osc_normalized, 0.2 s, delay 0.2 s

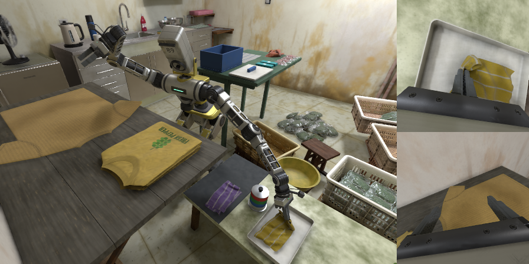R 515 -226 750, 81 -35 -46, -39 -92 1, 110. L 260 785 46, 23 40 -89, 97 -20 16, 3. Base. Camera 1018 773 1003, -68 -47 -56, -56 83 -2

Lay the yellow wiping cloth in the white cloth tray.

[0.000, 0.000, 0.000, 0.000, 0.000, 0.000, -1.00, -0.012, 0.002, -0.022, 0.000, 0.000, 0.000, 0.90, 0.000, 0.000, 0.000]
